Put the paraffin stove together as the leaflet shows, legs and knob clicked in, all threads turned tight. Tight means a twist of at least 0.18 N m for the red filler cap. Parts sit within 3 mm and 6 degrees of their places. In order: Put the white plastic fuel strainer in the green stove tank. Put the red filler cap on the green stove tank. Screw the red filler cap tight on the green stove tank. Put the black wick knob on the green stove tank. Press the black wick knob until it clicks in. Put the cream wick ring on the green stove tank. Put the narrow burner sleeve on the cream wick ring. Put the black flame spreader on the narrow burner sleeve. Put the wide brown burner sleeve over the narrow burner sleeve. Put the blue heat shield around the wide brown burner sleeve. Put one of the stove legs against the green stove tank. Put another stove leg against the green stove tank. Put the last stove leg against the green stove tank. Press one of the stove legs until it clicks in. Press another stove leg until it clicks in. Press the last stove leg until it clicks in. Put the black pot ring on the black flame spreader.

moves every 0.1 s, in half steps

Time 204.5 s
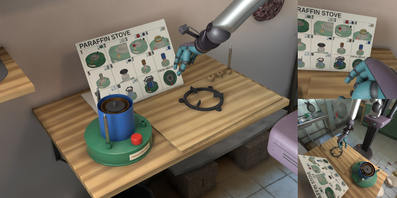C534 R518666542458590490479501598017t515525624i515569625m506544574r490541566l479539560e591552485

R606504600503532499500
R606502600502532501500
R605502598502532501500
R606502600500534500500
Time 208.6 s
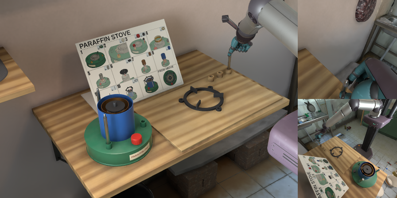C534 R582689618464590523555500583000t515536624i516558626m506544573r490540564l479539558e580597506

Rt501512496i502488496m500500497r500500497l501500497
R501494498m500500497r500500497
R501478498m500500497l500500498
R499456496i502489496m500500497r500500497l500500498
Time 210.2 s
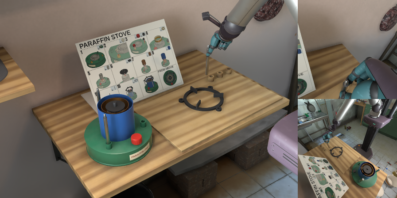C534 R550671582460591513529499596000t515536624i516558625m507545562r490542556l478541551e580561489

R404486388500476500500
R404486390500476500500
R404488390500476500500
R405488391500476500500
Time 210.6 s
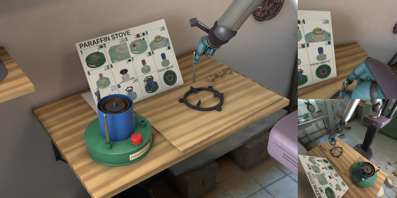C534 R537669567459591508518499598000t515536624i516558625m507545562r490542556l478541551e578555482

R405488391500476500500
R406488389498476499500
R405488391499476502500
R405488391499476502500
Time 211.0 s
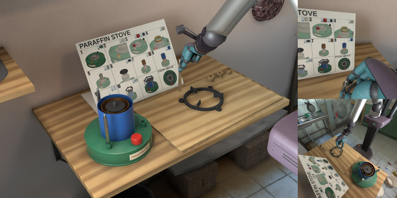C534 R520667547458591502503499600000t515536624i516558625m507545562r490542556l478541551e574551475

R405486391499476502500
R405486391500476500500
R405488391500476500500e459490446
R407488391500476500500e459494444
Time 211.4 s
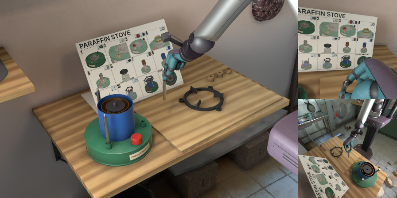C534 R506666532458591497492499600000t515536624i516558625m507545562r490542556l478541551e568549466

R412490397500478500500e461496447
R418492403500480500500
R428500417499482502500
R444510433499484502500
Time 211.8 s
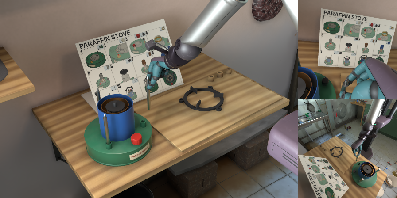C534 R492665515459591492480499598000t515536624i516558625m507545562r490542556l478541551e562549458

R464522455
R480526472t503512496r500501500
R492522487
hold
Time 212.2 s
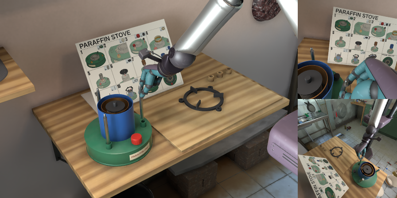C534 R486668508459590490475500597000t516536624i516558625m507545562r490543556l478541551e559551459

hold
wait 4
R504498499
hold
hold
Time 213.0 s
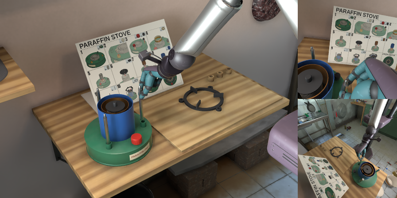C534 R486669508459590490474500597000t516536624i516558625m507545562r490543556l478541551e559552460

hold
R504500499
R506502500503500499500
R509502499
R509502499504500499500
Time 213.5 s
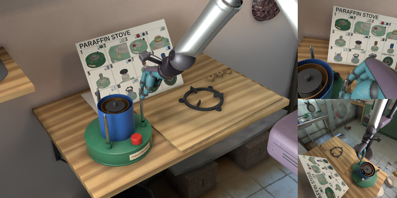C534 R486670508459591490474499597000t516536624i516558625m507545562r490543556l478541551e559552460

R509504499
R507506498
R505510497t501511496
R503512497
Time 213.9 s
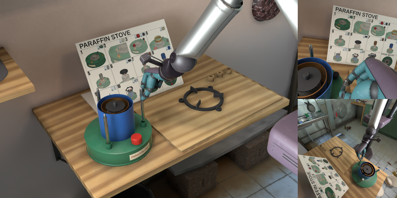C534 R487671508459591491475498597000t516536624i516558625m507545562r490543556l478541551e559552460

R503512499
R502512501
R504512501
R503498499
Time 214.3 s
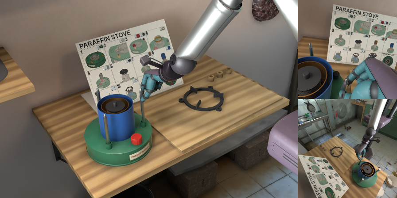C534 R486672508459591492475497597000t517537624i516558625m507545562r490543556l478541551e558553462

R503496497
R503496497
hold
hold
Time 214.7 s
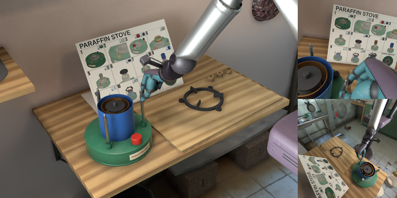C534 R487672508459591491474498597000t516537624i516558625m507545562r490543556l478541551e558553461

hold
hold
R503502499502500501500
R503504499
R504508499
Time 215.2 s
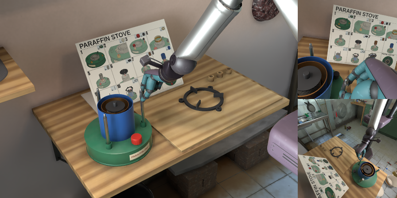C534 R487672508459591492474497597000t517537624i516558625m507545562r490543556l478541551e558553461

R504512499t500511497
R503498499
hold
hold
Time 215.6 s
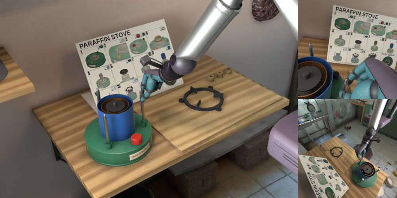C534 R486672508459591492474497597000t516537624i516558625m507545562r490543556l478541551e558553461

hold
R504498499
hold
R504494499
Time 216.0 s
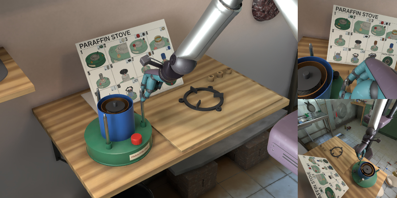C534 R487672508459591492474497597000t516537624i516558625m507545562r490543556l478541551e558553461

R503486499
R503480499
R503482499
hold
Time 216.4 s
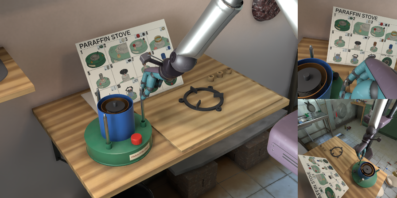C534 R487670508459591492474497597000t516536624i516558625m507545562r490543556l478541551e559552460

hold
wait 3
R501500498499500502500
R501504498
R502508501
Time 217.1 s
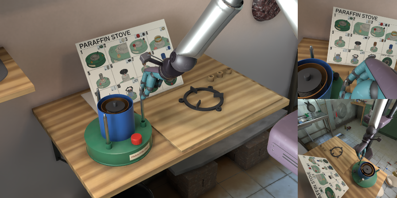C534 R486670508459591492475497597000t516536624i516558625m507545562r490543556l478541551e559552460

R502510501
R503512499
R503512499
R503512499
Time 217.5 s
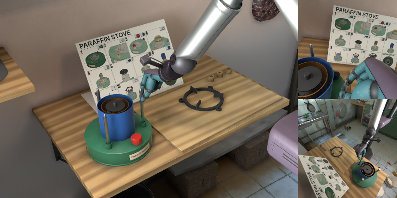C534 R486672508458591492474497597000t516536624i516558625m507545562r490543556l478541551e559553462

R504512499
R504512499
R503512499
R503512499
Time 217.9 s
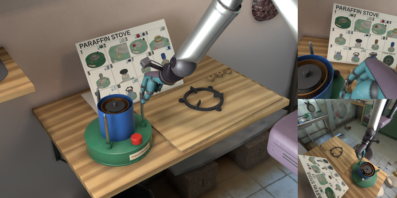C534 R486674508458591492474497597000t516536624i516558625m507545562r490543556l478541551e558554463

R503512499
R503512499
R504512501
R504512501
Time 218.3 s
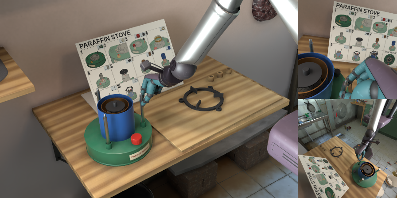C534 R486676508458591492474497597000t516536624i516558625m507545562r490543556l478541551e558556465

hold
R503498499
hold
hold
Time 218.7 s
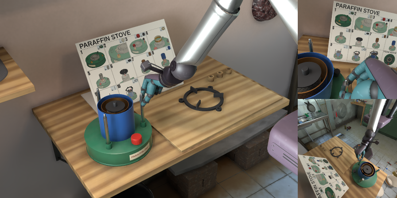C534 R486677508458590492474497597000t516537624i516558625m507545562r490543556l478541551e558556465

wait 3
R503498499t500508498i501492498
R503496499t500502499i500498499
Rt500499500i500501500
R504494499t500497500i500503500
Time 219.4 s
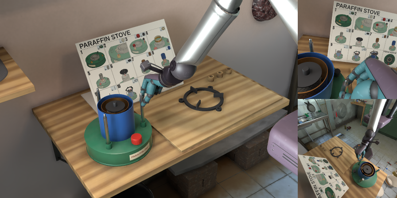C534 R486676508458591492474497597003t516535624i516560626m507545562r490543556l478541551e557556465

R506478500503498499500t500494500i500505500m500500501
R508460501508496496500t500490500i499509500m500500502r500500503l501498503
R507446498516494490500t500492500i499507500m500499507r500498506l500498505
R506440496521492486500i499503500r500499504
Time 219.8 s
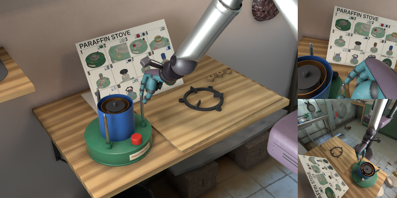C534 R487671508461592495472493596016t516526624i515568626m507544567r490542560l478539555e558553460

R500448494529490482500m500500506r500498505
R498460493533488482500m500501504r500499504l501500502
R496472492535488482500m500500502r500498503
R496478494535490482500m500500502r500500502l501500502
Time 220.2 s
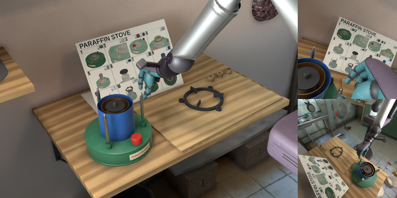C534 R487665508470595510465480591016t516525624i515568626m507544572r490540565l479539557e554550447

R496482494530490485500l500500502
R497486495527492488500m500500502r500500501
R499488496520494490500
R501492496515496492500
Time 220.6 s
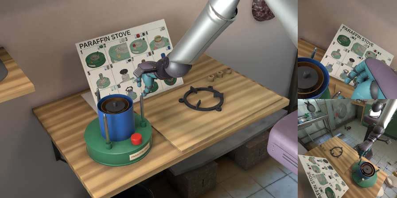C534 R486663507476595522459470586016t516525624i515568626m507544574r490540566l478539559e551551438

hold
hold
hold
R503498499502500501500
hold
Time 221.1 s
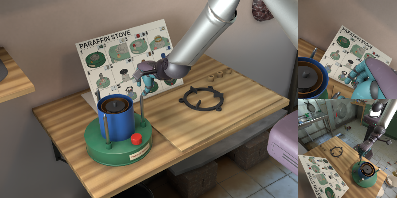C534 R486663507477594525458468585016t516525624i515568626m507544574r490540566l478539559e550552436

hold
hold
Ri500501500
Rt514505500i500507501m499498506r500500501
Rt539525492i500535496m498509531r499500517l501498505
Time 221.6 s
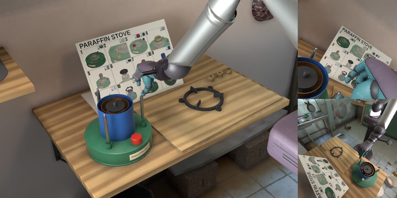C534 R486663507477594525458468585015t525528625i515574626m506543579r490540567l478539559e550552436

Rt549544477i507561483m496551551r496527548l497507529
Rt534557462i508557476m497596529r493579545l487542544
Rt500557456i508535479m500593496r494597513l477575524
Rt487537470i506514488m502553479r496573482l484570498
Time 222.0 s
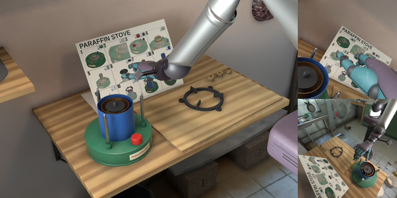C534 R486663507477594525458468585033t569587587i523636605m503632619r483612618l463580606e550552436

Rt491514489i504506493m502516488r500523488l494533488
Rt498500501i499492507m500499500r500503498l499509493
Rt498485511i491463524m499463518r501479513l500496503
Rt489472513i490430527m500415505r504429510l507462512
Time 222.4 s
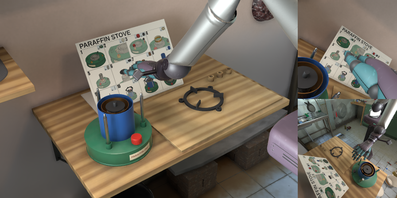C534 R486663507477594525458468585012t556593584i519617619m504622622r484623614l458611596e550552436

Rt477460507i496420513m502408469r506408474l517429493
Rt469458495i500447501m502441453r506433449l517436465
Rt478471493i501478497r503476456l504467459
Rt487485496i500497499l505494475
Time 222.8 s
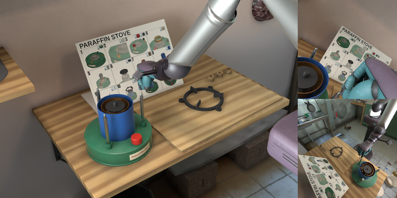C534 R486663507477594525458468585000t526548583i517552626m506543579r490540569l476539565e550552436

Rt494496498i500497499m500499494r500500494l503500492
R502500501t496497498i500498500m500500495l502500496
R503508499i500497499l501500498
R503514499
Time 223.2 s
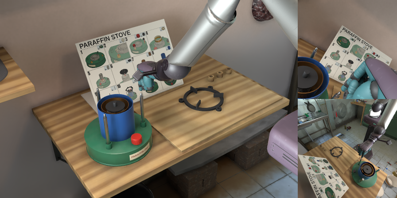C534 R486663507477594525458468585000t521544580i517547624m506543574r490540566l478539560e550552436

R503518499
R503516499
R503516499
R503516499
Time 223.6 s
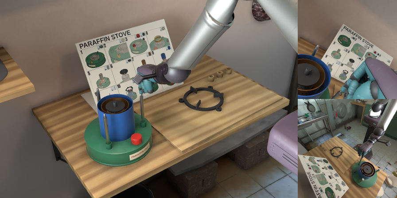C534 R486666507477594525458467585000t521544580i517546624m506543574r490540566l478539560e548554438

R503518499
R505524497
R505528497
R505532497i500503501
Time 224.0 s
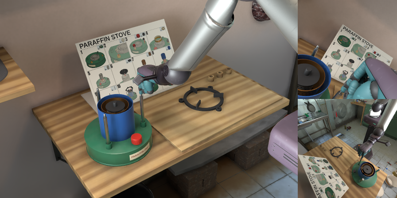C534 R486666507476594526459466585000t521544580i517546624m506543574r490540566l478539560e548555438

R505534497
R503532497
Ri499504501
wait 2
R503514497
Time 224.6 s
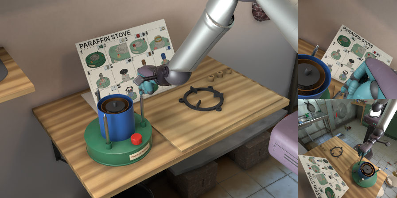C534 R486666507476593526459466585000t521544580i518546624m506543574r490540566l478539560e547555439

R502496494i499505502
R490476486497498497500i499504501
R474458470499496497500i499505502
R451454450500496500500
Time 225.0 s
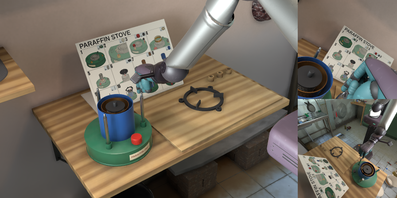C534 R483663505477594524457468585000t521544580i517550625m506543574r490540566l478539560e549553436

R432464427500494500500i500501500
R419478414502494501500i500498499
R414490410502494501500i500497499
R416494415500494500500i500499500
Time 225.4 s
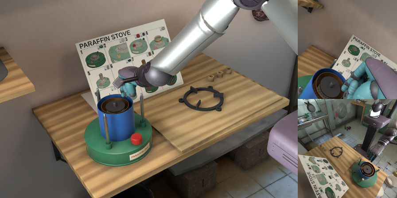C534 R471660492476594525455467583000t521544580i517549625m506543574r490540566l478539560e547554425

R425498422
R436502432499496502500
R449510445499496502500
R465518459
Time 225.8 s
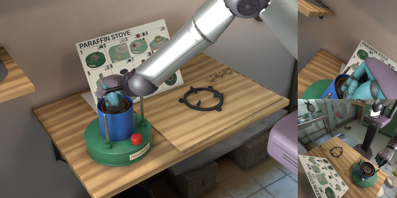C534 R460661482476594524453467582000t521544580i517548625m506543574r490540566l478539560e544557422

R479520474
R490516486
hold
hold
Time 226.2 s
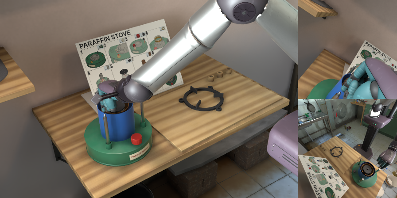C534 R458663479475594523453467582000t521544580i517548625m506543574r490540566l478539560e542560422

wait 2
R503504497
R504510495
R504514495
R503514497
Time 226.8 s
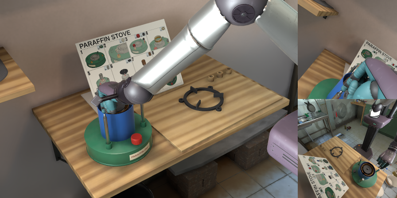C534 R458665479475594523453467582000t521544580i517548625m506543574r490540566l478539560e542561421

R503516497
R503516499
R504518499
R504524499e489518490
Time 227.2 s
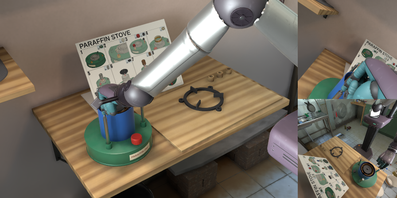C534 R458666479475594524453467582000t521544580i517548625m506543574r490540566l478539560e541562421

R504528499i500499500
R505532497
R505534497
hold
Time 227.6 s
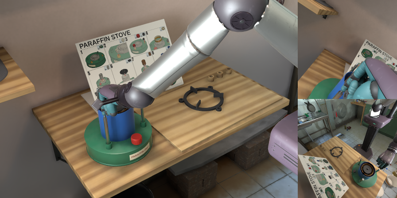C534 R458666479474593524454466582000t521544580i517548625m506543574r490540566l478539560e540563420

Ri500499500
hold
hold
R504514499
